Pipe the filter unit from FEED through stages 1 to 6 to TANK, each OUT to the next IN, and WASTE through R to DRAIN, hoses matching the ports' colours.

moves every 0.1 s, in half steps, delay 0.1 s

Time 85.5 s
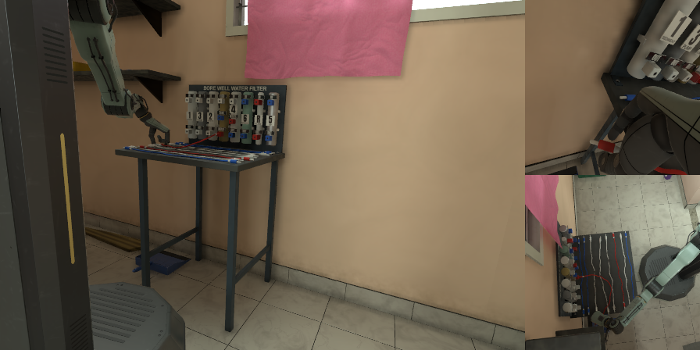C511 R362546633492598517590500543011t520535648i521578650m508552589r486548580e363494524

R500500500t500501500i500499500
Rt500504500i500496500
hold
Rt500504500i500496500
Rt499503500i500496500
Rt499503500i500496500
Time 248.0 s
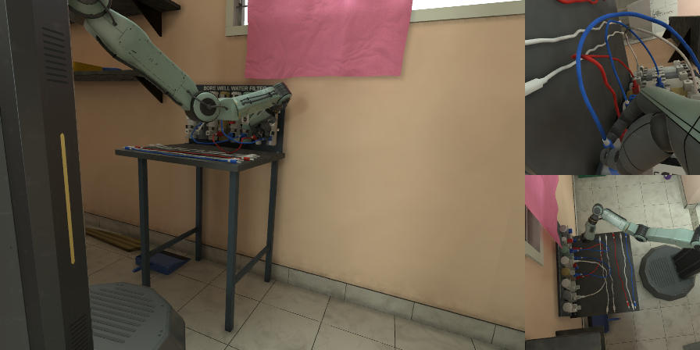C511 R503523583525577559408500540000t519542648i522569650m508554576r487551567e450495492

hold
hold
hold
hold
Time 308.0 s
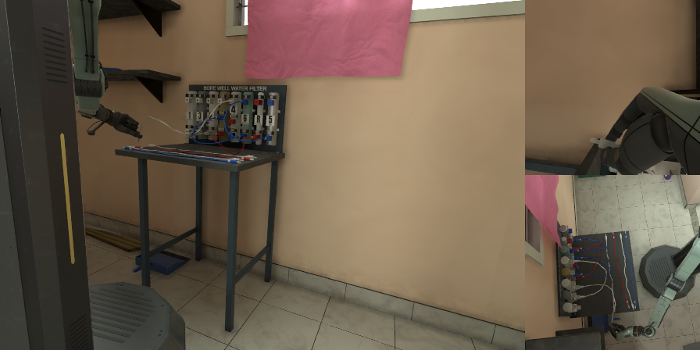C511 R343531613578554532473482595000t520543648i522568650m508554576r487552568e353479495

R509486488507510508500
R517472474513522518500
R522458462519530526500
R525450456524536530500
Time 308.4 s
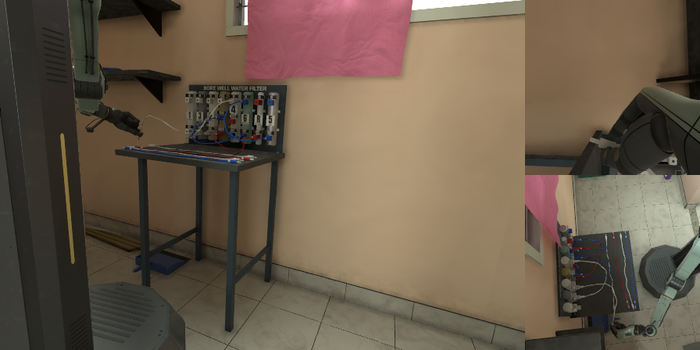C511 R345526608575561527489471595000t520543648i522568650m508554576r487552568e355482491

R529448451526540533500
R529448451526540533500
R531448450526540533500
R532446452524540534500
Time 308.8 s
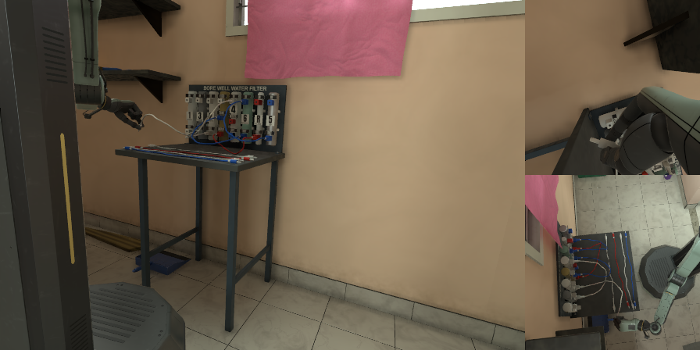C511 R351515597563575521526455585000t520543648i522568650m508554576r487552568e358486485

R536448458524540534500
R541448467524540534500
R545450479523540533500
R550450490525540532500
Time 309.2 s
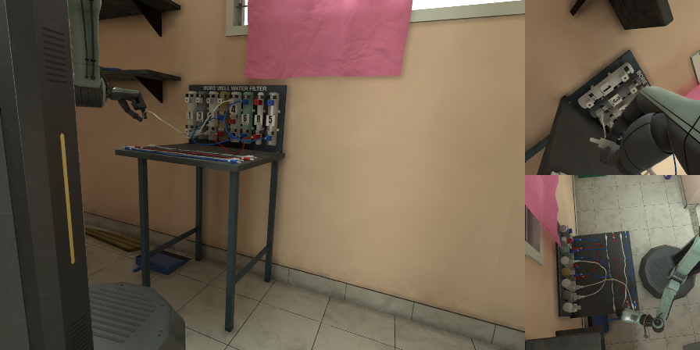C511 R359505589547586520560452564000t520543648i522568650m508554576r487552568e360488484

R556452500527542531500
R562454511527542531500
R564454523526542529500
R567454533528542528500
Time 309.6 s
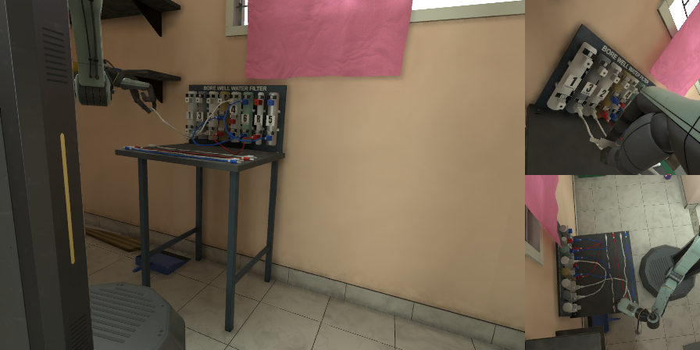C511 R372495591533591526586460531000t520543648i522568650m508554576r487552568e363485490

R571458540528542525500
R573458546529544522500
R572458549531544521500
R572460549530544520500
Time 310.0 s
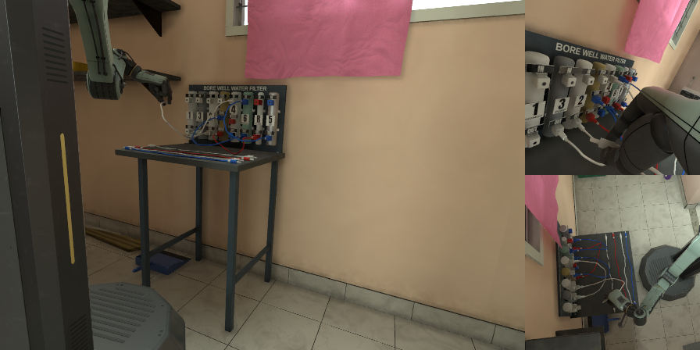C511 R387485602526589537596475493000t520543648i522568650m508554576r487552568e366478503

R572464553529542518500
R571470559528538516500
R558488564519528510500
R545504566509514504500
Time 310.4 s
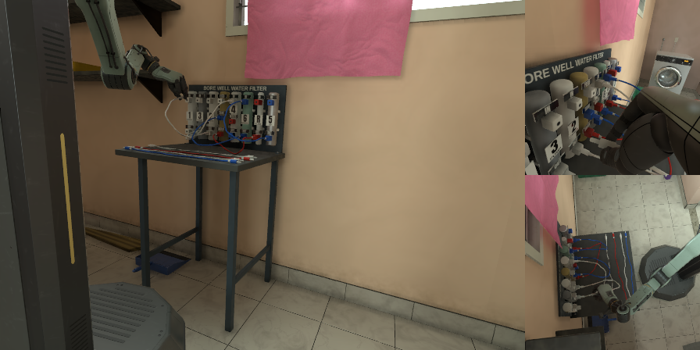C511 R402480615528584546592490462000t520543648i522568650m508554576r487552568e371467517

R529508559504504502500
R520506546
R510502525
hold
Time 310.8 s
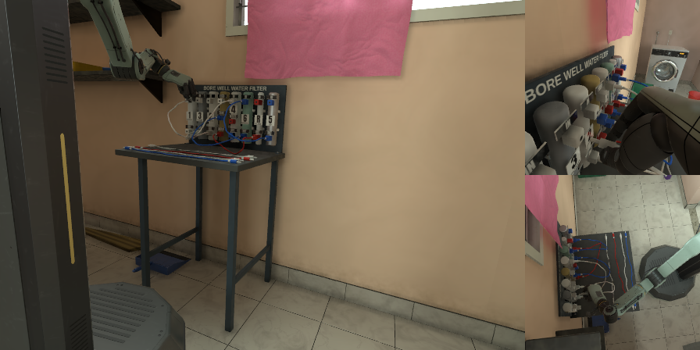C511 R407481625528584547591492460000t520543648i522568650m508554576r487552568e373459524

hold
hold
hold
hold
R501500506492506502500
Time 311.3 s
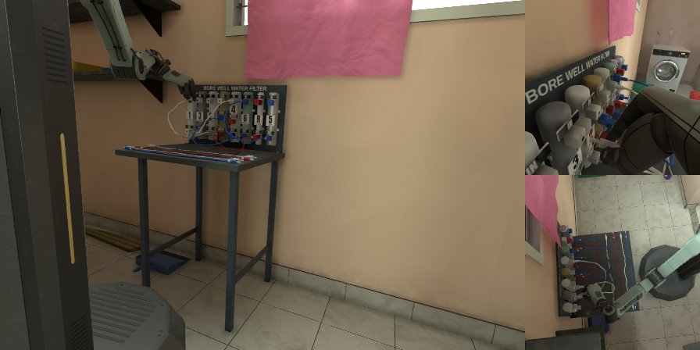C511 R407481625528584547591492460000t520543648i522568650m508554576r487552568e373460524

R502500511483512507500
R502500511480514509500
R501502509482512508500
R501498506489508504500
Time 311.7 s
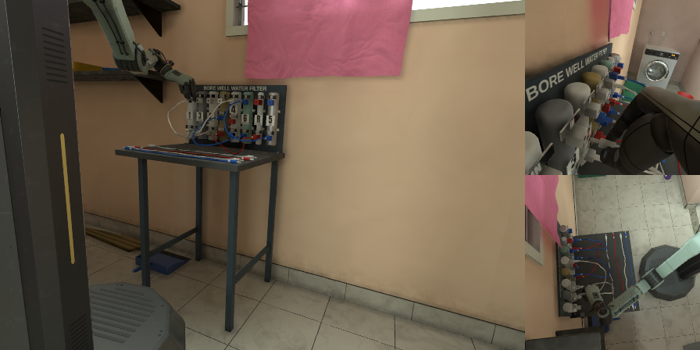C511 R407482626528590535588491454000t520543648i522568650m508554576r487552568e373446533

hold
hold
hold
R502502499
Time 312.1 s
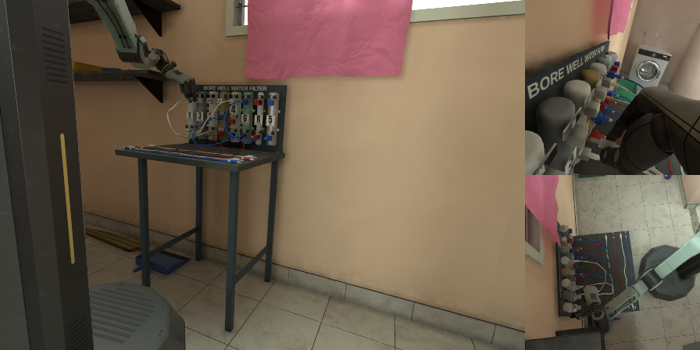C511 R408482626527591531587490452000t520543648i522568650m508554576r487552568e373443535

R503502501
hold
R502498503
R503500505
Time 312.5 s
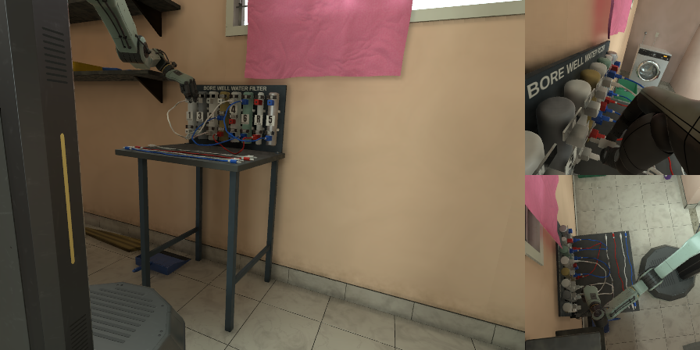C511 R408482627527591531587490452000t520543648i522568650m508554576r487552568e374443535

R504500507
R503500510
R503498510
hold
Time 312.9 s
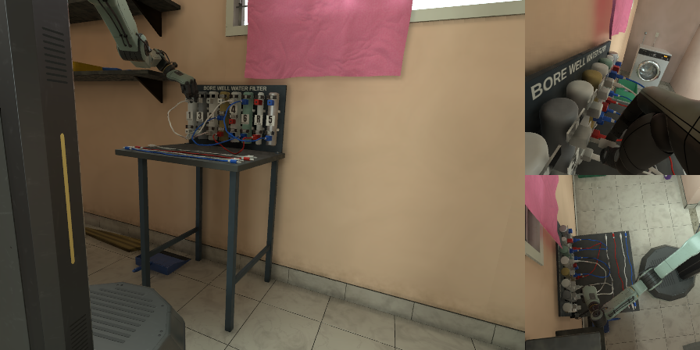C511 R409482628527591531587490452000t520543648i522568650m508554576r487552568e374440537

hold
hold
R502500503
R502500508
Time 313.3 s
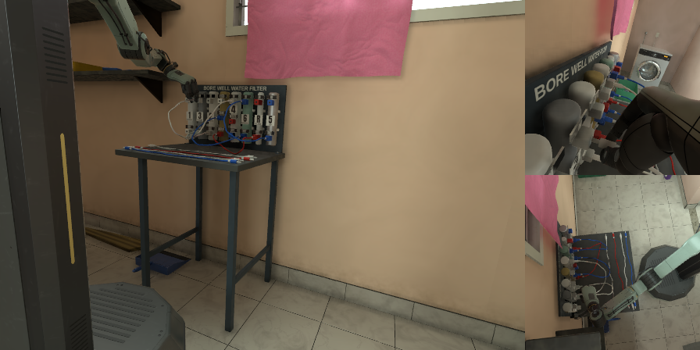C511 R409482629527591531587490452000t520543648i522568650m508554576r487552568e374439537

R503500510
R503498512
R504498514
R504500514501498502500
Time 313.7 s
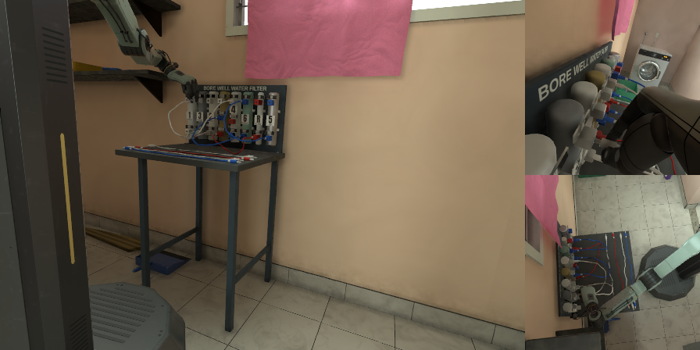C511 R409482630527591531587490452000t518544648i521569650m508554576r487552568e374435539

hold
R501498506
hold
hold
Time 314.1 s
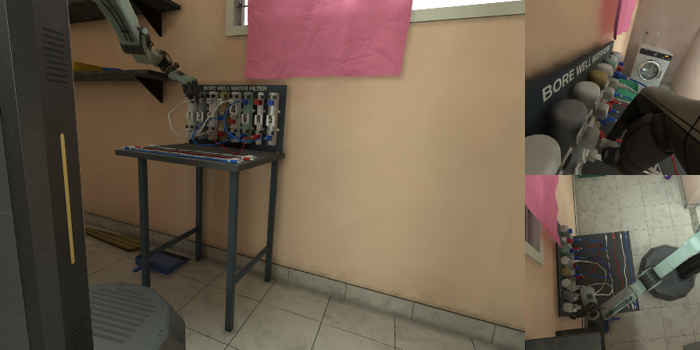C511 R409482631526591531587491452000t518544648i521569650m508554576r487552568e374434539

hold
R500498504t503513495i502486495
Rt501504499i501495499
R499498503t500499500i500501500
hold
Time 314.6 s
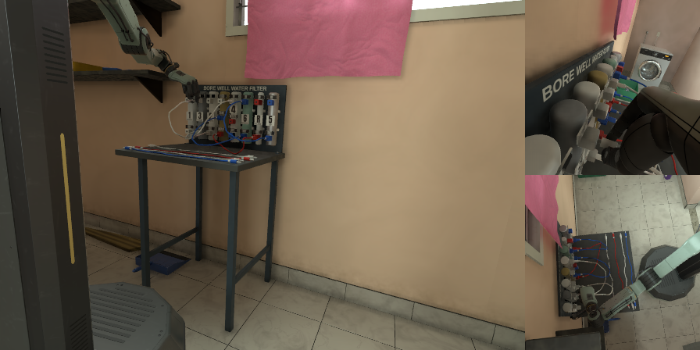C511 R409482631526591531587491452000t518543648i521570651m508554576r487552568e374435539

R500500500t500499500
R499498498i500500499
R496498493505496497500t501497500i500502500
R495498487509494495500t501496500i500504500
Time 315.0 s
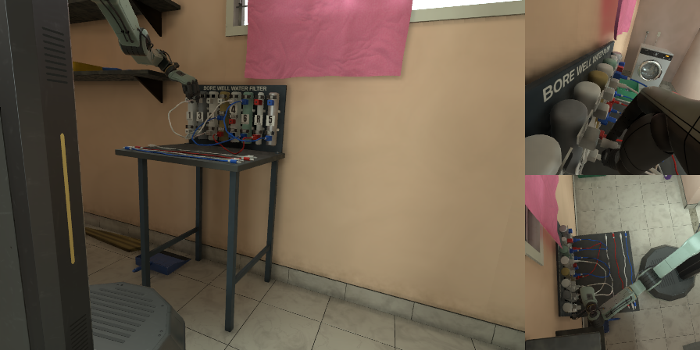C511 R409481631526591532588491453002t518541648i521572650m508554576r487552568e374439537

R495500480511492496500i499504500
R495498480515490494500i499502500m500498503r500498504
R495500475518488492500m500497505r500497507
R496500481514492492500m500499508r500497508
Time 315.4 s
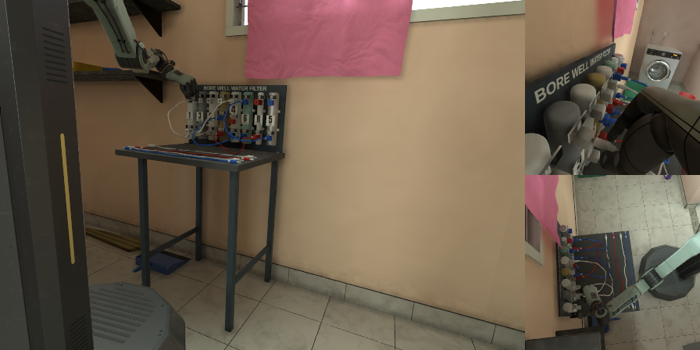C511 R408481628527586543590492458007t519538648i521576650m508552578r487550570e374456527

Rr500499507
Rm500500504r500500505
Rm499500503
Ri500498500m499501505
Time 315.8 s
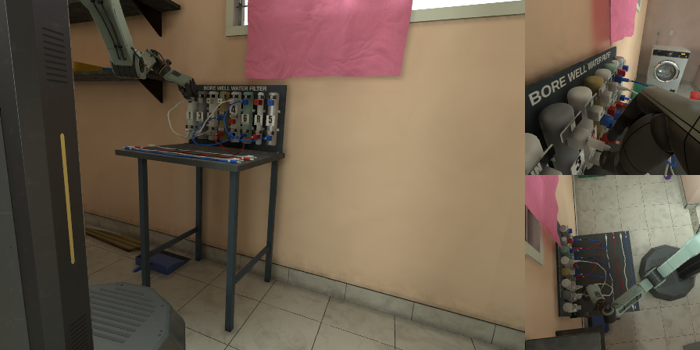C511 R408481626529583547591491460007t519538648i521576650m509551585r487549579e373458525

R497500499t501503500i501495500r500500501
R496502500t501504501i501494500
Ri501494500
Rt500504500i500494500
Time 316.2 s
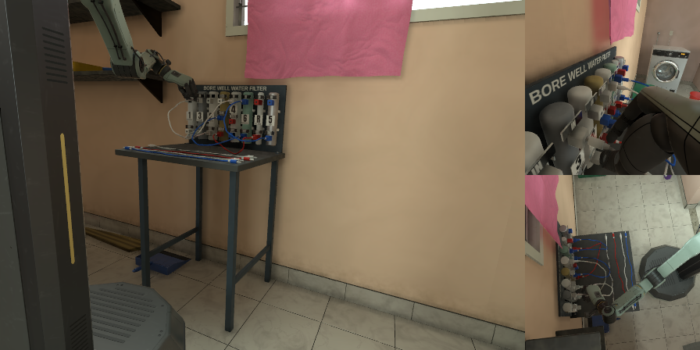C511 R407481626529583547591491460002t519540649i522571650m508552589r487549580e373458525

R501500502t500506500i500494500
R502500503t500506500i500498500
R500500504t501505498i501493498
R501500506t502518494i503479493m500500497r500500497
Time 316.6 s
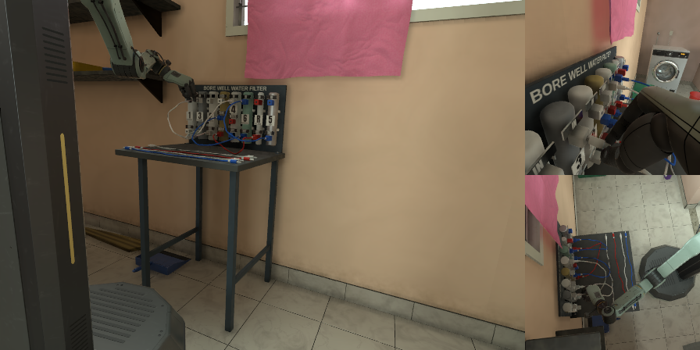C511 R407481626529584547591491460000t519544650i521568651m508552589r487549580e373458526

R502498511t504529488i506467487m500500496r500500496
R502496515t505534485i507463483
R502498520m500500496r500500497
R502500524t505534485i507463482m501500496r500500497
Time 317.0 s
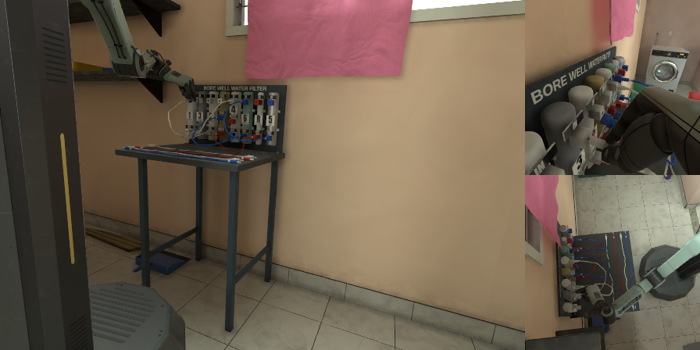C511 R407481627529584546591491459000t518545649i522566651m508553586r487549576e373456527

R502500527r500500497
R502500531m500500496r500501497
R502500531r500501497
Rm500500496r500501497
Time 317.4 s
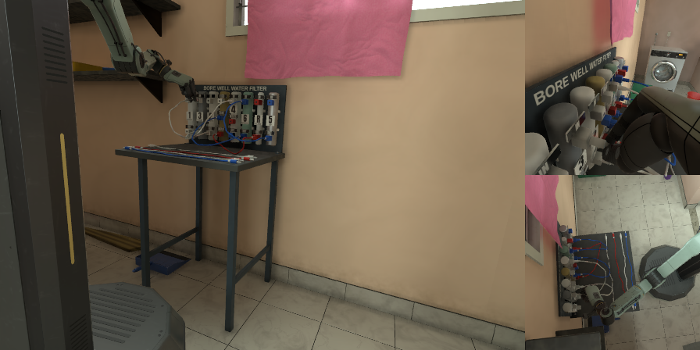C511 R408481628530584545590491458000t517547648i521568652m508553580r487549572e373453529

hold
Rm500501497r500501497
hold
R500500516
